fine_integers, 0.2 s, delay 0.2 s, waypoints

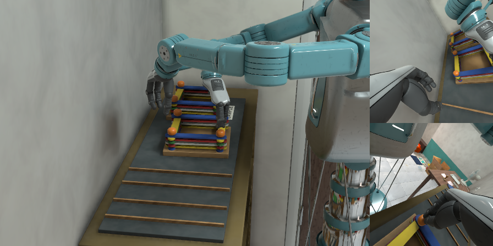R 408 21 116, 0 0 -100, -31 95 0, 0, tips 14 41 125, 23 47 125, 7 50 125. L 564 159 220, -1 0 -100, -64 77 0, 36, tips 15 -21 124, 24 -72 126, 6 -72 125. Base. Camera 317 1619 834, 11 -91 -41, -99 -12 -1
40784,2086,11553,-4930,30982,-14,0,1413,4074,12461,2321,4748,12470,652,4994,12493,56395,15863,21983,10633,-29457,12,3577,1474,-2130,12440,2416,-7223,12552,650,-7192,12495,0,0,0

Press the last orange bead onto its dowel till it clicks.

40741,2000,13243,-4684,31007,-38,1022,1503,2855,12485,2593,6349,12669,669,6017,12530,56361,15845,21895,10632,-29454,12,3590,1487,-2105,12442,2413,-7230,12550,647,-7199,12491,20,47,5
